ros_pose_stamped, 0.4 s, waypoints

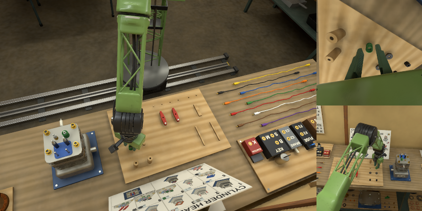R 1033 -73 38, 0 0 -100, -51 -86 0, 32. Base. Camera 1339 -40 864, -53 9 -85, 4 100 9
pose: {position: {x: 1.0333, y: -0.0730, z: 0.0378}, orientation: {x: 0.965, y: -0.262, z: 0.000, w: 0.000}}
gripper: {position: 0.0325}
base: {forward: 0.0000, left: 0.0000, turn_left: 0.000}

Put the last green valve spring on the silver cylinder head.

pose: {position: {x: 1.0331, y: -0.0733, z: 0.0197}, orientation: {x: 0.965, y: -0.262, z: 0.001, w: 0.000}}
base: {forward: 0.0001, left: -0.0001, turn_left: 0.000}
